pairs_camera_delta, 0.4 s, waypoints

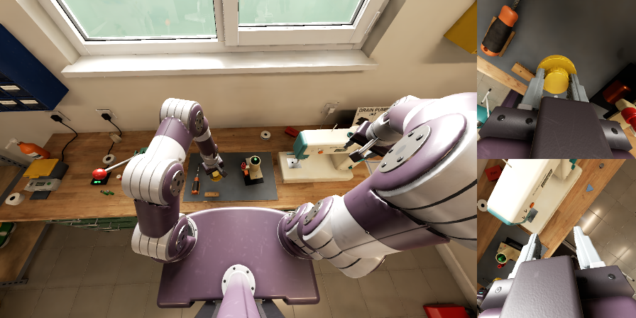R 401 -33 535, 24 25 94, 75 57 -34, 56. L -125 79 859, -1 51 86, 85 -45 27, 39. Base. Camera 889, 0 -52 -86

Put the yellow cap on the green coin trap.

R: position x=+0 y=+0 z=+0 rotation rx=+0.0 ry=-0.1 rz=+0.0 | L: position x=+74 y=-56 z=-59 rotation rx=-0.5 ry=-13.2 rz=-23.1 grip=-10 | base forward=+0 left=+0 turn_left=+0.0
